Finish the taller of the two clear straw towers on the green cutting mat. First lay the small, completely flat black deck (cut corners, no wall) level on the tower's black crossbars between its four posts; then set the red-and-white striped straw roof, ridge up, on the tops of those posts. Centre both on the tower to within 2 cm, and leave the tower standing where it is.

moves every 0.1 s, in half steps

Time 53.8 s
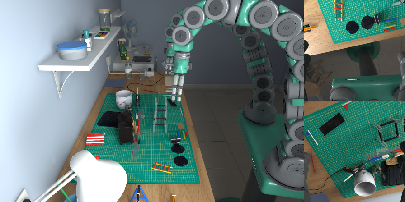C528 R535613571500600500470500405126t500425646i512574647m488574647e590527545 L533594451500600500529500596126t500575645i512426647m488426647e590513426

hold
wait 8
R502500504 L500504500500502500500t500499500i500501500m500501500
R512500522 L502524498500508500500t500494500i500506500m500506500
R525500544 L506544498500518500500t500488500i500512500m500512500
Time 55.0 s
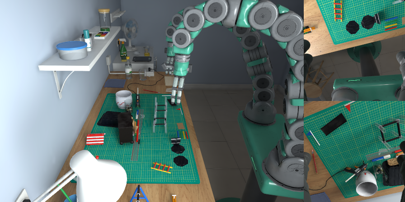C528 R536613573500600500470500404126t500425646i512574647m488574647e591527546 L534596450500600500532500595126t500573646i512428647m488428647e590514426

R533500557 L506556496500526500500t500488500i500512500m500512500
R537500563 L508560496500532500500t500490500i500511500m500511500
R533500553 L506558498500534502500t500493500i500511500m500511500
R525500542 L508558496500534500500t500495500i500511500m500511500
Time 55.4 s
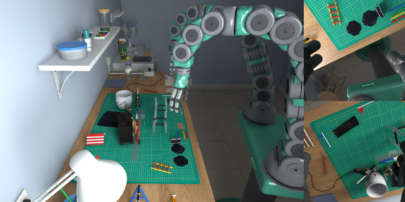C528 R544613587500600500470500405126t500425646i512574647m488574647e596527555 L535611450500600499556500583097t500558646i512445647m488445647e589517425

R512500522 L506556496500534500500t500495500i500511500m500511500
L508558496500534500500t500494500i500511497m500511497
L506558496502534500500t500493500i500511493m500511493
L506556496500534502500t500492499i500512487m500512487
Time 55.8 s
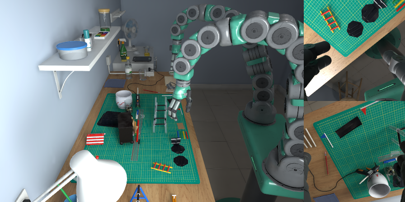C528 R545613588500600500470500404126t500425646i512574647m488574647e597527556 L536623449500600500575500566075t500551646i512460642m488460642e585522423

L506558496500534502500t500491497i500505493m500505493
L506558496500534500500t500491494i500504493m500504493
L506556496500534500500t500491491
L506558496500534500500t500495493
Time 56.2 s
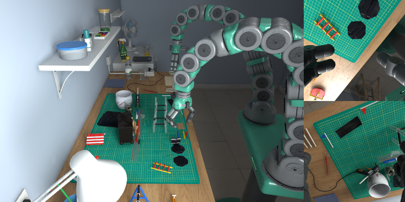C528 R545613588500600500470500404126t500425646i512574647m488574647e597527556 L538636448500600499590500544056t500539639i512466633m488466633e582528422

L508558496500534500500t500496494e476530486
L504558498502534500500t500497495e476532486
L506558496502534500500t500497501i500502500m500502500e478530494
L506558494500534500500t500501501i500499500m500499500e478532496
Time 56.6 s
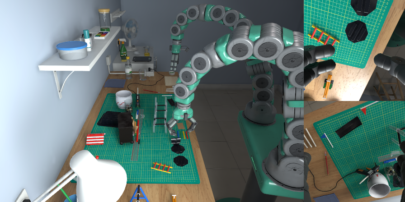C528 R545613588500600500470500404126t500425646i512574647m488574647e597527556 L539650447500600500598500518052t500536635i512467633m488467633e576535420

L506558496500534502500t500499500i500501500m500501500e478532498
L506558498500534502500t500499497i500499500m500499500e478534498
L504556498500532502500t500499497e476534500
L506558496500532500500e476536502
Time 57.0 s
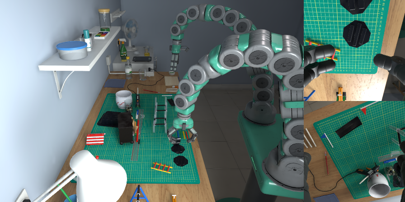C528 R545613588500600500470500404126t500425646i512574647m488574647e597527556 L540662446500600500600500493052t500535633i512466633m488466633e571542420

L506562496502530500500e474538504
L506562496502526500500e474540508
L504552496500516500500e478534510
L502540498
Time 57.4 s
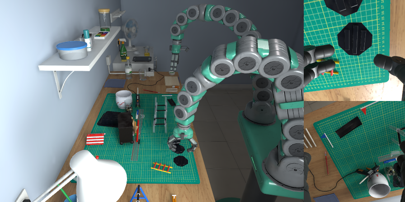C528 R545613588500600500470500405126t500425646i512574647m488574647e597527556 L541675446500600500597500477052t500535632i512466633m488466633e565551422

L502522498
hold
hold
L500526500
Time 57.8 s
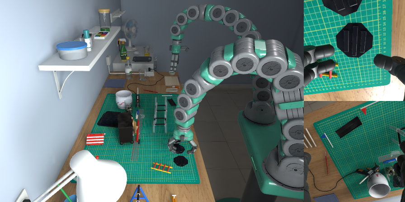C528 R545613588500600500470500404126t500425646i512574647m488574647e597527556 L541677445500600500597500477052t500535632i512466633m488466633e564552423

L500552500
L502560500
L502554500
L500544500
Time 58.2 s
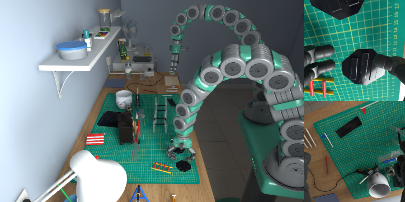C528 R545613588500600500470500405126t500425646i512574647m488574647e597527556 L541690446500600500597500477052t500535632i512466633m488466633e558561428

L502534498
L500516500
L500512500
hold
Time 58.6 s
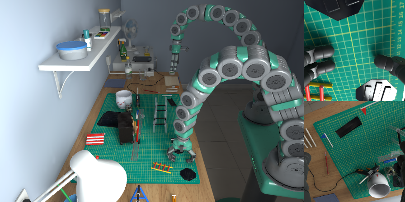C528 R545613588500600500470500404126t500425646i512574647m488574647e597527556 L541692445500600500597500477052t500535631i512466632m488466632e557563429

Lt500500502i500500502m500500502
L500506500
L500484498t500499502
L502460492t500499502i500500502m500500502
L509452462t500499500i500501500
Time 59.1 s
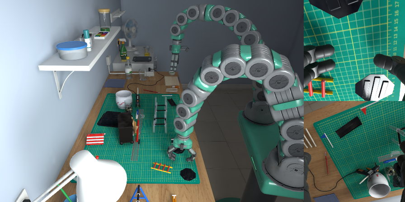C528 R545613588500600500470500405126t500425646i512574647m488574647e597527556 L541688445500600500597500477052t500535633i512466634m488466634e559560427

L519462430t500500499i500500499m500500499
L523480416500502500500i500500499m500500499
L523502418
L517530442
